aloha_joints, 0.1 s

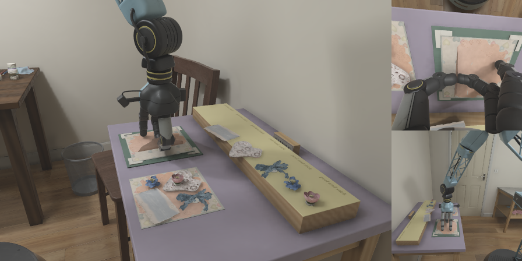R joints -25 53 -30 107 50 36 -143, 688 37 24, -2 6 -100, -25 97 6, 0, tips 0 -11 157, 30 94 177, 0 8 161, -30 94 176. Torso joints 557. Base. Camera 708 -638 373, 10 90 -42, 99 -10 1
[-0.433, 0.918, -0.518, 1.870, 0.868, 0.624, -2.497, 0.00, 0.000, -0.011, 0.157, 0.030, 0.094, 0.177, 0.000, 0.008, 0.161, -0.030, 0.094, 0.176, 0.557, 0.000, 0.000, 0.000]

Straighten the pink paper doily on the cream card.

[-0.434, 0.924, -0.516, 1.871, 0.870, 0.610, -2.498, 0.00, 0.000, -0.007, 0.155, 0.030, 0.095, 0.176, 0.000, -0.002, 0.155, -0.030, 0.095, 0.176, 0.557, 0.000, 0.000, 0.000]
